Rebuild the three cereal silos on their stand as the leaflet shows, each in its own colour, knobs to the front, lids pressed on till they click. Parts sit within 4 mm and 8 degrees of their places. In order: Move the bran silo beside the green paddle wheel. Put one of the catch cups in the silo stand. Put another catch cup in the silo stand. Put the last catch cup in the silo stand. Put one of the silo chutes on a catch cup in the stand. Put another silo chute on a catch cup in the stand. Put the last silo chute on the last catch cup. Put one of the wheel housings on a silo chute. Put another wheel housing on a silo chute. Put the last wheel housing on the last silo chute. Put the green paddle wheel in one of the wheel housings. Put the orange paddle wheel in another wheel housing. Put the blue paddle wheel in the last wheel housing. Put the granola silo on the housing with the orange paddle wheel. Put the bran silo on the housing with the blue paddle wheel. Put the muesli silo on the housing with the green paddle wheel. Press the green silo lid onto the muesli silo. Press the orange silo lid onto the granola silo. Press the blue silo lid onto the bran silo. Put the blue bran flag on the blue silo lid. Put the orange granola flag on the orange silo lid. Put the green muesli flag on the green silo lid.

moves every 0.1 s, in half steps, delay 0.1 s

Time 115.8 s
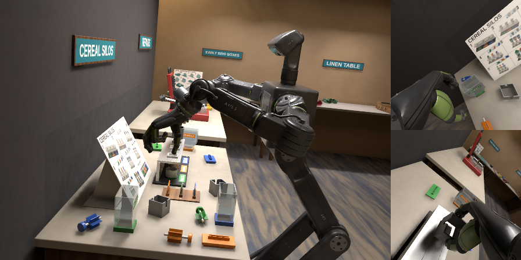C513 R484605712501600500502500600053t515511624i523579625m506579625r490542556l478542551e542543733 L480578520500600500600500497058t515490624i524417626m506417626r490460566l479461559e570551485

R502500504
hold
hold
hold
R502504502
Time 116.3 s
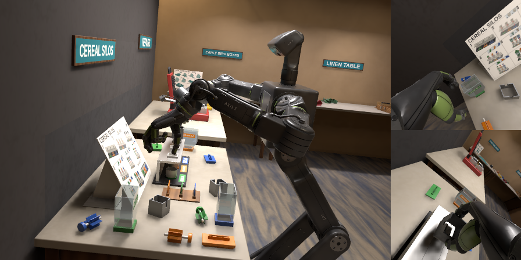C513 R484605713501600500502500600053t515511624i523579625m506579625r490542556l478542551e542543734 L480578520500600500600500497058t515490624i524417626m506417626r490460566l479461559e570551485

R500512502
R500520502
R500522502498498498500
R502518502
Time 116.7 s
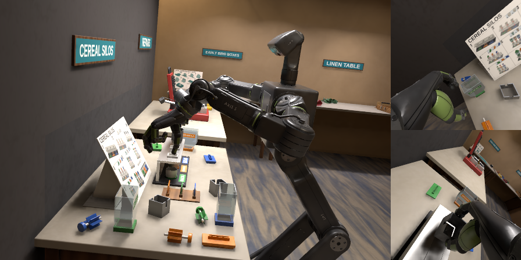C513 R484609713501600500502500600053t515511624i523579625m506579625r490542556l478542551e542544733 L480578520500600500600500497058t515490624i524417626m506417626r490460566l479461559e570551485

R502512500
hold
hold
Rt500514499i500494500m500492499r500501500
R502498502t500505500i500498500m500497500
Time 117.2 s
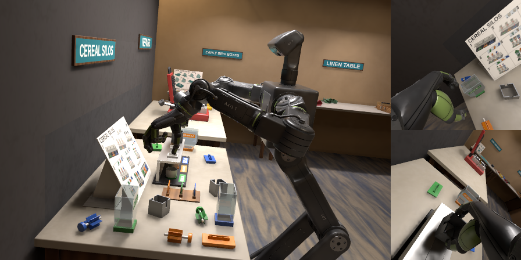C513 R483611713501600499501501600054t515511625i523580625m506579626r490543556l478542551e541545733 L480578520500600500600500497058t515490624i524417626m506417626r490460566l479461559e570551485

Rt500499500i500501500m500501500r500499500
R502496502t500497500i500503500m500503500r500499500
R502488502t500496500i500505500m500505500
R504474500t500494500i500508500m500509500r500500503l500499504
R510448494t500497500i500506500m500506500r500499504l500499503e504472502
R520430484i500503500r500499507l501498506e504452500
